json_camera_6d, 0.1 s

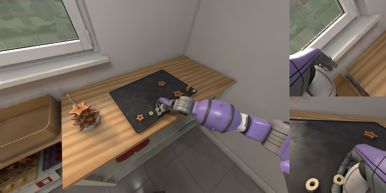R 78 88 614, -41 65 65, -7 -73 68, 10, tips 18 28 106, 18 63 108, 6 44 74, -10 40 66. L -491 -63 283, 1 68 73, 29 70 -65, 96, tips 15 12 123, 21 -106 124, 4 -106 125, -13 -107 122. Base. Camera 508, 0 -68 -73
{"right": {"position": [0.078, 0.088, 0.614], "rotation": [-0.912, -0.232, -0.340, -0.069, -0.728, 0.682], "gripper": 0.010, "thumb": [0.018, 0.028, 0.106], "index": [0.018, 0.063, 0.108], "middle": [0.006, 0.044, 0.074], "ring": [-0.010, 0.040, 0.066]}, "left": {"position": [-0.491, -0.063, 0.283], "rotation": [0.956, -0.219, 0.197, 0.294, 0.697, -0.654], "gripper": 0.096, "thumb": [0.015, 0.012, 0.123], "index": [0.021, -0.106, 0.124], "middle": [0.004, -0.106, 0.125], "ring": [-0.013, -0.107, 0.122]}, "base": [0.000, 0.000, 0.000]}

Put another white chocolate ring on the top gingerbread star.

{"right": {"position": [0.078, 0.089, 0.615], "rotation": [-0.912, -0.231, -0.338, -0.069, -0.727, 0.683], "gripper": 0.007, "thumb": [0.017, 0.030, 0.106], "index": [0.017, 0.061, 0.108], "middle": [0.006, 0.044, 0.075], "ring": [-0.010, 0.040, 0.066]}, "left": {"position": [-0.491, -0.063, 0.283], "rotation": [0.956, -0.218, 0.197, 0.294, 0.697, -0.654], "gripper": 0.096, "thumb": [0.015, 0.012, 0.123], "index": [0.021, -0.106, 0.124], "middle": [0.004, -0.106, 0.125], "ring": [-0.013, -0.107, 0.122]}, "base": [0.000, 0.000, 0.000]}
